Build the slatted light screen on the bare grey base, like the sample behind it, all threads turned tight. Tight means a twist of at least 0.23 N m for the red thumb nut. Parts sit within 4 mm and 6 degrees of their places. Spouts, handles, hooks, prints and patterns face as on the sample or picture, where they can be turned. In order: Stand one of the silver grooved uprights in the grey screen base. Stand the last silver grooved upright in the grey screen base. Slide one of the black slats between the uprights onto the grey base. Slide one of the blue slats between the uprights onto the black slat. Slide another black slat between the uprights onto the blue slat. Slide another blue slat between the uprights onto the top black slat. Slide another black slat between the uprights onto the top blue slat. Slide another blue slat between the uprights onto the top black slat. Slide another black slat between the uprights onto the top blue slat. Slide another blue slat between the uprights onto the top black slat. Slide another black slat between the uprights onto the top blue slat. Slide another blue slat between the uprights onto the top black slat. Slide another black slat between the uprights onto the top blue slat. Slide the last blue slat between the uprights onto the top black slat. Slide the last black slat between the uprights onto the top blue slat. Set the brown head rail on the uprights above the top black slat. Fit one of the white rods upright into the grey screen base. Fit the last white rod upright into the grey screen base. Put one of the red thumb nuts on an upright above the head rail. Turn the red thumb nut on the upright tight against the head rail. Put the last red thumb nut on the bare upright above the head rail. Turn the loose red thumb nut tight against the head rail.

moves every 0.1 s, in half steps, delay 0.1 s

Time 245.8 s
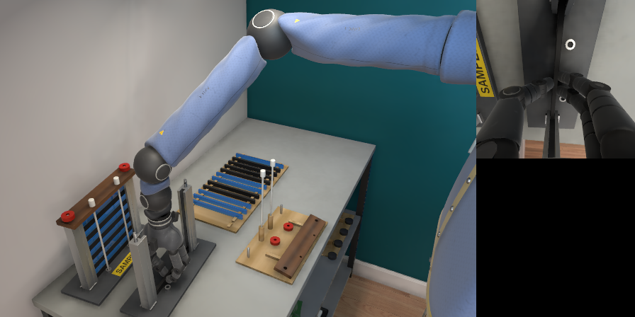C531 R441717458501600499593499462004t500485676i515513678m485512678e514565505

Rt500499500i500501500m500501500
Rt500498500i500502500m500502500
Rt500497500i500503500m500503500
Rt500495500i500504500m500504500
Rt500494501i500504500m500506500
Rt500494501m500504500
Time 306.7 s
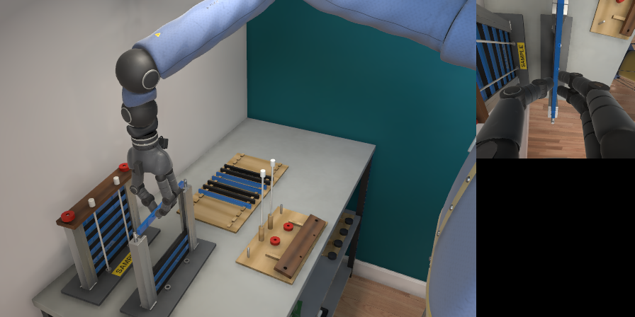C531 R441658457503600500592497461003t500486677i515512678m485512678e523531512

hold
hold
R500502498500500502500
R502506498
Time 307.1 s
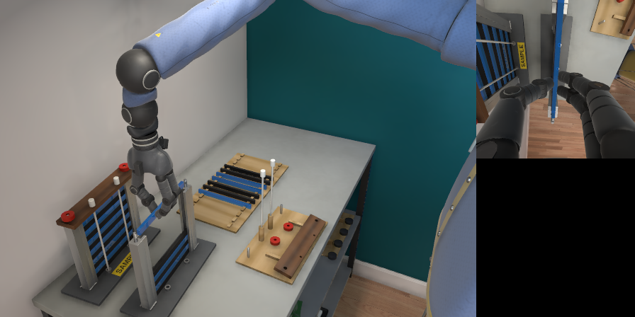C531 R441658457502600500592498461003t500486677i515512678m485512678e523531512

R502508498500500502500
R501510496
R501512496
R502514498
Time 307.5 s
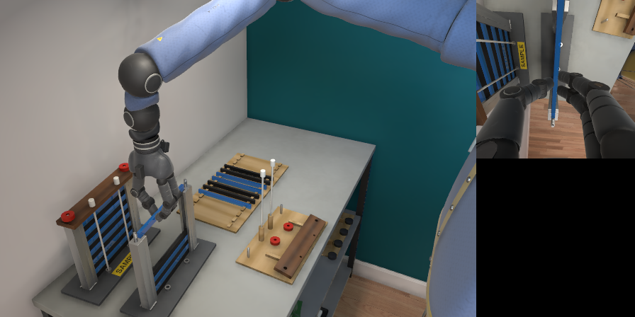C531 R441661457501600500592499461003t500486677i515512678m485512678e523532512

R502528498
R502548498
R502572498
R501586496e484556491
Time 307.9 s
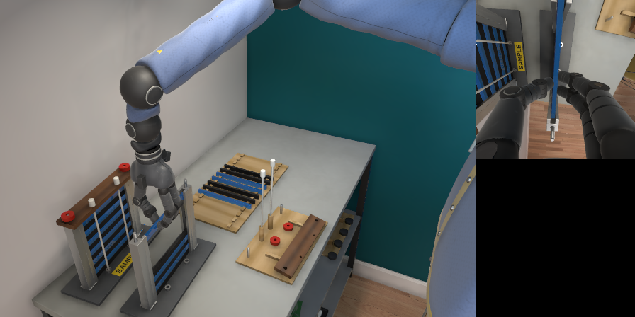C531 R441667457501600500592499461003t500486677i515512678m485512678e522537512

R501590496
R499584496
R502566498
R502546500
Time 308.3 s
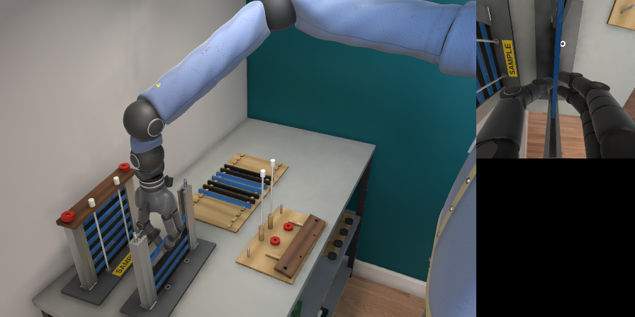C531 R440689457502600500592498461003t500486677i515512678m485512678e519549510

R504532497
R502522498m500485493
hold
R499500496
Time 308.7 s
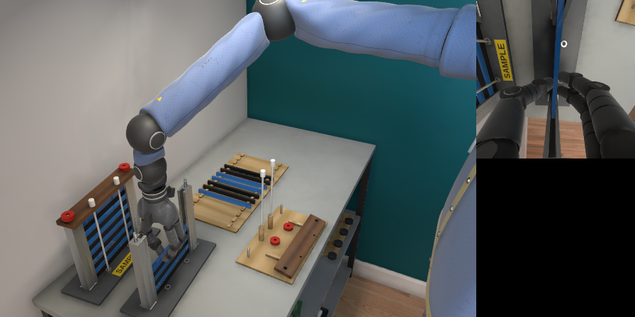C531 R441696457501600500592499461003t500486677i515512678m485511678e518555509

hold
hold
Rt500513495i500489496m500489496
Rt500504499i500496499m500496499
R502498498t500499500i500501500m500501500
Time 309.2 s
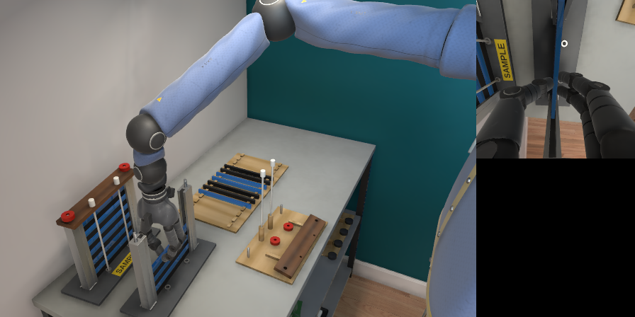C531 R441695457501600500592499461003t500486677i515512678m485512678e518555509

Rt500498500i500502500m500502500
Rt500497499i500503499m500503499
Rt500496500i500504500m500504500
Rt500495500i500505500m500506500
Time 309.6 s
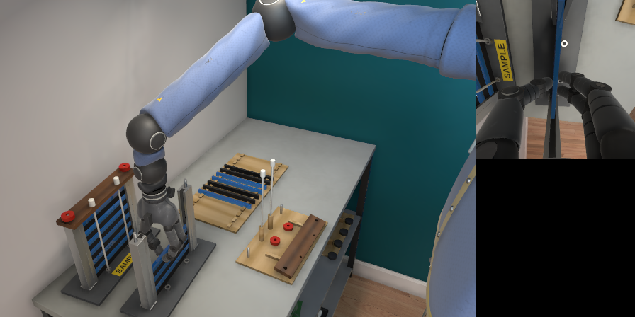C531 R441696457501600500592499461009t500483677i515514678m485514678e518555509

Rt500497500m500504500
hold
hold
R502494498
R500474498
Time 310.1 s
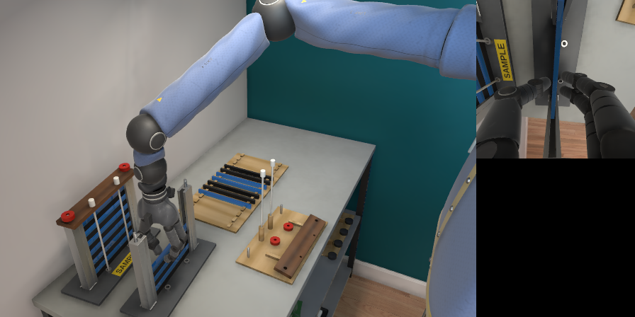C531 R441696457501600500592499461017t500479677i515519678m485519678e518555509

R502450500e505468505
R508422511500506500500e515452515
R515404526500512500500e528444527
R523396544500522498500
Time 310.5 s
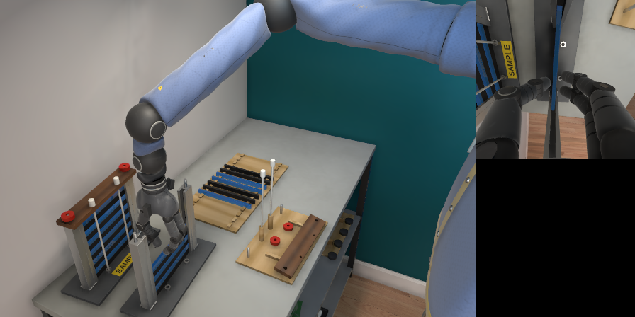C531 R441686458501600500592499460017t500479677i515519678m485519678e520548512

R532400559500528498500
R534400569500532498500
R536406572497532496500
R538418580497532496500e562464549
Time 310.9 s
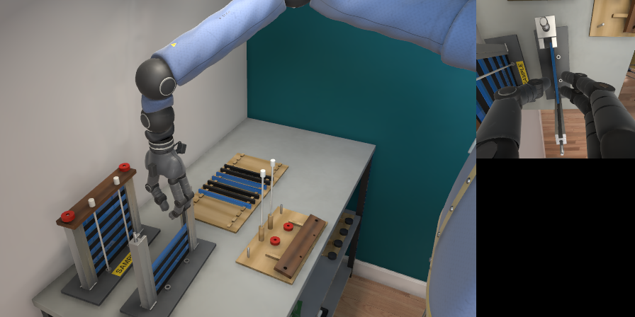C531 R447665470501600499582499443017t500479677i515519678m485519678e532536523

R542434590499530496500e566466548
R544462600499526496500
R545486605500522498500
R548512609500516498500
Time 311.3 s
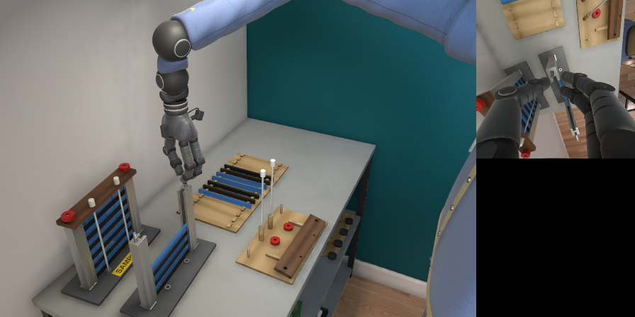C531 R454652486502600498570497428017t500479677i515519678m485519678e547529534

R545530607500512498500e557524542
R545540605500512498500e552528537
R542540602500514498500e549528533
R542544602500518500500e549532531
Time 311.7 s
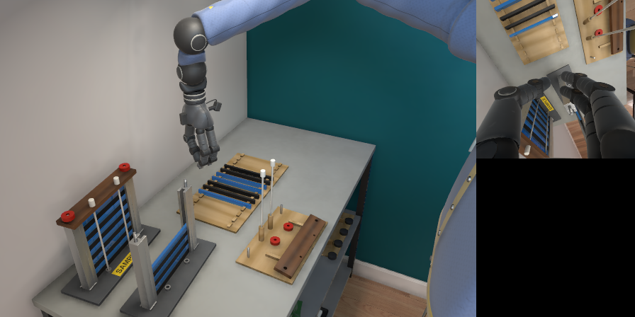C531 R465657513503600496560495420017t500479677i515519678m485519678e561533544

R542544600500522500500e551536531
R544550601500530500500e546540528
R542552600502536500500
R539554598502540500500
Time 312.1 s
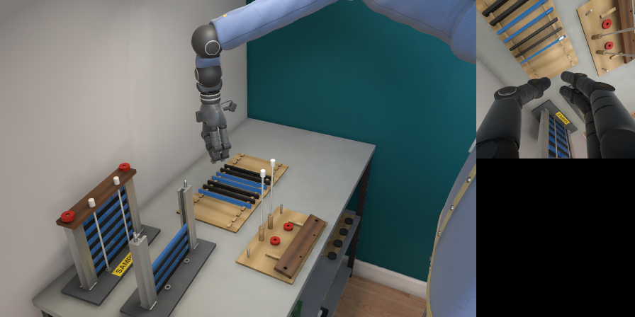C531 R474668536503600494545494411017t500479677i515519678m485519678e572540551

R539556594500544500500
R541558596500548502500
R541558596502550502500e533550514
R541558596502550500500e523544512
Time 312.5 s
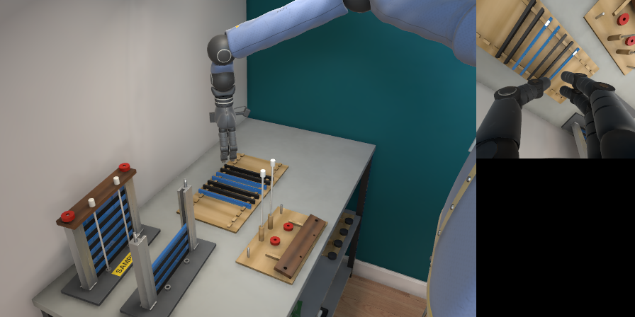C531 R483680558501600493514493401017t500479677i515519678m485519678e582550556

R539556596500550500500
R537556597500550502500
R540564592502550502500
R534560579502542500500
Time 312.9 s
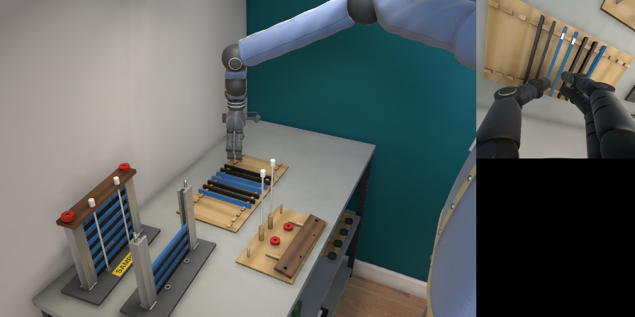C531 R490692576499600492481492402017t500479677i515519678m485519678e587559558

R526558558502532500500
R512552532502518502500
R506544511502508502500e484530491
R502522500
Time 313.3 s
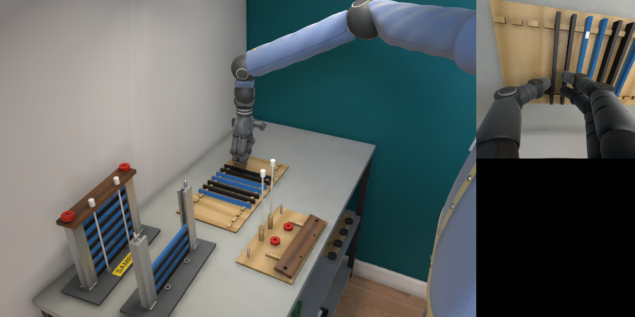C531 R496707593497600493454493412017t500479677i515519678m485519678e588569558

hold
R502496498
hold
R502500498i500499500
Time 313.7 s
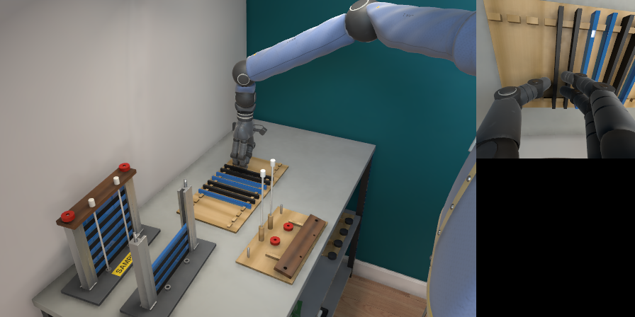C531 R497710593497600494453493412017t500479677i515519678m485519678e587570557

R499510496t500505499i500496499m500497499
R499520496t500502500i500498500m500498500
R501522496t500506498i500495498m500495499
R502518498t500500501i500501500m500500501
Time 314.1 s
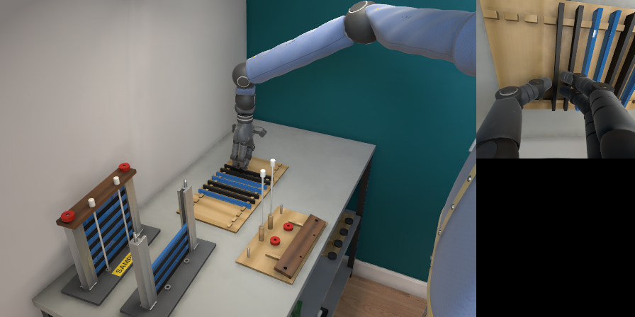C531 R496712593497600494453493412013t500482676i515517678m485518678e586572557

R502514498t500499501i500501501
R501512496t500498501i500502501
R501508496
Rm500501500
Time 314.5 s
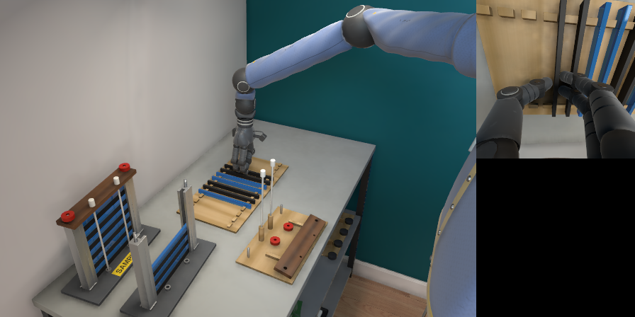C531 R496717593497600494453493412012t500482677i515516678m485516678e585575556

hold
hold
Rt500505500i500496501m500496501
hold
Rt500505500i500501500m500501500
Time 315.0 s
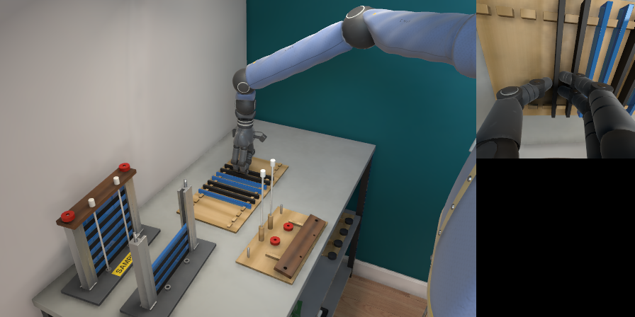C531 R496717593497600494453493412011t500482677i515515678m485515677e585575556

Rt500503499i500498499m500498499
Rt500509496i500493497m500493497
Rt500515493i500487495m500487495
Rt500516492i500486495m500486495
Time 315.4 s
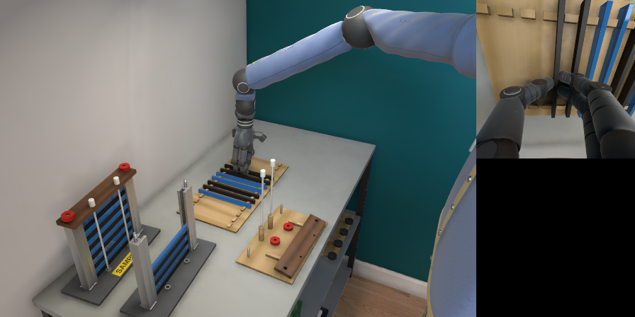C531 R496717593497600494453493412005t500486677i515513678m485513678e585575556

Rt500516492
R502498498i500487495m500487495
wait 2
R502484498
R501464496
R498436490500498500500
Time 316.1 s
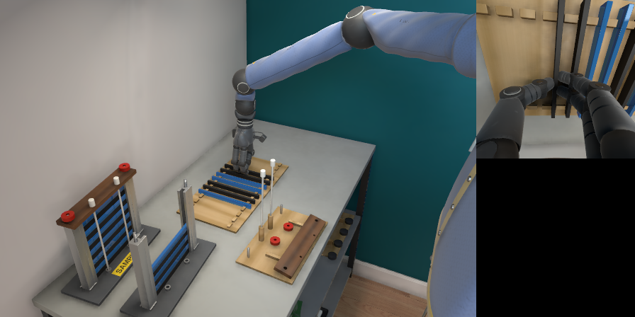C531 R496717593497600494453493412003t500487676i515512678m485512678e585575556

R492418477500494500500
R476416448502482500500
R459428416502470500500e473456495
R447436396502462498500
